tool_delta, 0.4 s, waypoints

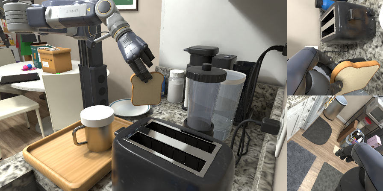R -610 97 769, 0 100 0, -60 0 -80, 96, tips 15 -12 123, 21 106 124, 4 106 125, -13 107 122, -28 104 102. L 11 159 564, 58 80 13, -14 -6 99, 5, tips 16 -38 123, 24 -58 125, 6 -57 125, -10 -41 61, -21 -40 55. Camera 400, 1 37 93, 100 -2 0

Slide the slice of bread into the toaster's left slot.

R500500500500500500500 L488417441531497542499t500500500i500501499m500500499r500500500l500500500
